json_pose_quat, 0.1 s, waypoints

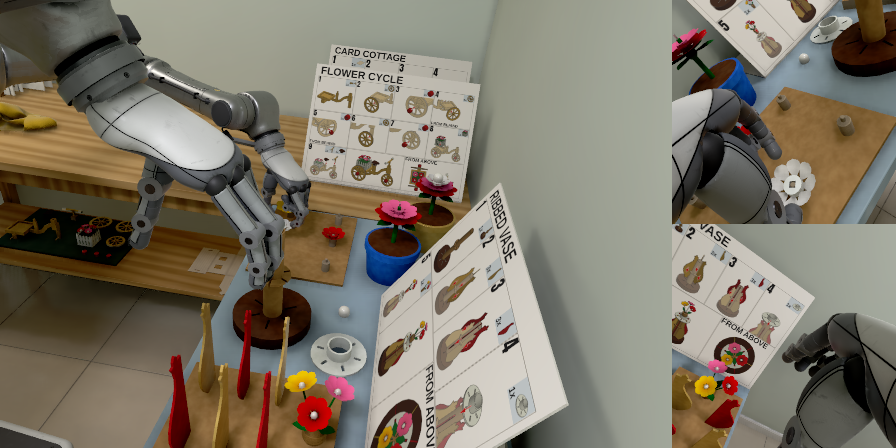R 627 17 329, 0 0 -100, 100 0 0, 104, tips 9 -10 133, 25 112 135, 7 113 135, -11 113 131. L 538 517 45, -2 -12 -99, -92 40 -3, 29, tips 15 -19 122, 16 -82 124, 7 -47 80, -11 -44 71. Camera 809 -321 594, -15 84 -53, 97 24 9
{"right": {"position": [0.627, 0.017, 0.329], "rotation": [0.000, -0.707, -0.707, 0.001], "gripper": 0.104, "thumb": [0.009, -0.010, 0.133], "index": [0.025, 0.112, 0.135], "middle": [0.007, 0.113, 0.135], "ring": [-0.011, 0.113, 0.131]}, "left": {"position": [0.538, 0.517, 0.045], "rotation": [0.040, 0.548, -0.834, 0.044], "gripper": 0.029, "thumb": [0.015, -0.019, 0.122], "index": [0.016, -0.082, 0.124], "middle": [0.007, -0.047, 0.080], "ring": [-0.011, -0.044, 0.071]}}

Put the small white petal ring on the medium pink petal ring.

{"right": {"rotation": [0.000, -0.707, -0.707, 0.000]}, "left": {"position": [0.539, 0.517, 0.040], "rotation": [0.041, 0.546, -0.836, 0.042], "gripper": 0.030, "thumb": [0.014, -0.018, 0.122]}}
